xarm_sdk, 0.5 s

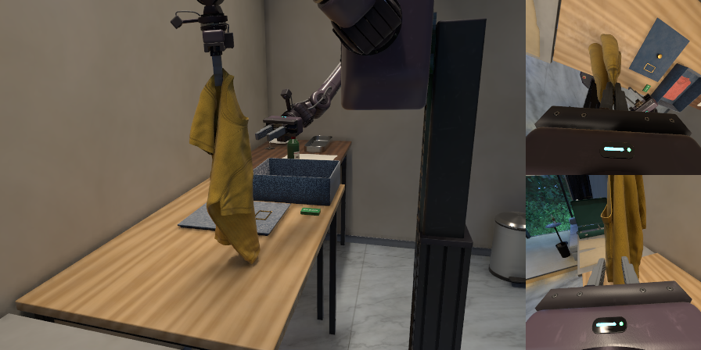R 362 -47 1132, 31 94 -15, 95 -31 0, 29. L 440 67 1293, 0 -9 -100, 34 -94 8, 3. Base. Camera 17 1010 1333, 31 -91 -27, -95 -31 -4
right.set_servo_cartesian([361.6, -47.2, 1132.2, 178.7, -81.2, 73.3])
right.set_gripper_position(228)
left.set_servo_cartesian([439.7, 66.7, 1292.6, 175.3, 1.5, 19.9])
left.set_gripper_position(20)
base.move(0.0, 0.0, 0.0)

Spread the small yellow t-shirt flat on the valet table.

right.set_servo_cartesian([371.0, -1.5, 1141.4, 177.5, -81.1, 79.2])
left.set_servo_cartesian([440.2, 66.9, 1292.6, 175.3, 1.6, 20.0])
left.set_gripper_position(1)
base.move(0.0, -0.1, 0.0)
